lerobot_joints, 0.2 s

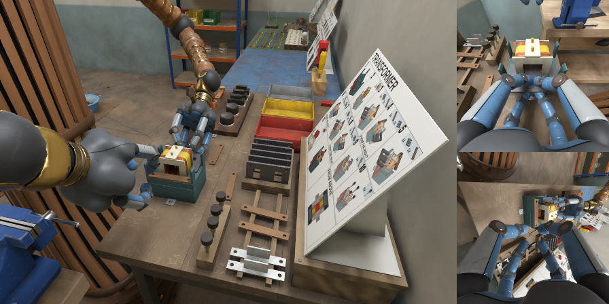R joints 89 65 -105 120 102 -70 -22, 476 -236 185, -6 71 -71, 66 56 50, 35, tips 0 -28 179, 27 0 179, 0 27 179, -27 0 179. L joints 78 53 -127 116 94 -33 71, 456 1 78, 7 -89 -45, -68 -38 63, 10, tips 0 14 178, 13 3 177, -4 -16 179, -16 -3 179. Torso joints 471. Base. Camera 788 -573 542, -27 77 -58, 95 32 0
{"right_j1.pos": 88.6, "right_j2.pos": 64.8, "right_j3.pos": -104.6, "right_j4.pos": 120.2, "right_j5.pos": 101.9, "right_j6.pos": -70.0, "right_j7.pos": -22.4, "right_grip.pos": 18, "right_thumb_x.pos": 0.0, "right_thumb_y.pos": -27.5, "right_thumb_z.pos": 178.9, "right_index_x.pos": 27.5, "right_index_y.pos": 0.1, "right_index_z.pos": 178.9, "right_middle_x.pos": -0.1, "right_middle_y.pos": 27.5, "right_middle_z.pos": 178.7, "right_ring_x.pos": -26.9, "right_ring_y.pos": 0.2, "right_ring_z.pos": 179.1, "left_j1.pos": 78.2, "left_j2.pos": 52.7, "left_j3.pos": -127.2, "left_j4.pos": 116.1, "left_j5.pos": 94.1, "left_j6.pos": -33.1, "left_j7.pos": 71.1, "left_grip.pos": 5, "left_thumb_x.pos": 0.0, "left_thumb_y.pos": 13.5, "left_thumb_z.pos": 177.6, "left_index_x.pos": 12.9, "left_index_y.pos": 3.2, "left_index_z.pos": 177.1, "left_middle_x.pos": -3.6, "left_middle_y.pos": -16.0, "left_middle_z.pos": 178.8, "left_ring_x.pos": -16.4, "left_ring_y.pos": -2.9, "left_ring_z.pos": 179.2, "t1.pos": 471.0, "forward.pos": 0.0, "left.pos": 0.0, "turn_left.pos": 0.0}

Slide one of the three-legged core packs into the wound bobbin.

{"right_j1.pos": 88.5, "right_j2.pos": 64.9, "right_j3.pos": -104.6, "right_j4.pos": 120.2, "right_j5.pos": 102.0, "right_j6.pos": -70.0, "right_j7.pos": -22.4, "right_grip.pos": 18, "right_thumb_x.pos": 0.0, "right_thumb_y.pos": -26.9, "right_thumb_z.pos": 178.7, "right_index_x.pos": 27.8, "right_index_y.pos": 0.0, "right_index_z.pos": 179.3, "right_middle_x.pos": -0.3, "right_middle_y.pos": 27.8, "right_middle_z.pos": 179.0, "right_ring_x.pos": -26.8, "right_ring_y.pos": 0.1, "right_ring_z.pos": 179.1, "left_j1.pos": 77.5, "left_j2.pos": 53.1, "left_j3.pos": -127.4, "left_j4.pos": 116.2, "left_j5.pos": 92.5, "left_j6.pos": -32.8, "left_j7.pos": 72.7, "left_grip.pos": 10, "left_thumb_x.pos": 0.0, "left_thumb_y.pos": 20.5, "left_thumb_z.pos": 178.6, "left_index_x.pos": 20.9, "left_index_y.pos": 0.2, "left_index_z.pos": 179.1, "left_middle_x.pos": 0.4, "left_middle_y.pos": -21.0, "left_middle_z.pos": 178.8, "left_ring_x.pos": -20.4, "left_ring_y.pos": 0.1, "left_ring_z.pos": 179.2, "t1.pos": 470.6, "forward.pos": 0.1, "left.pos": 0.0, "turn_left.pos": 0.0}
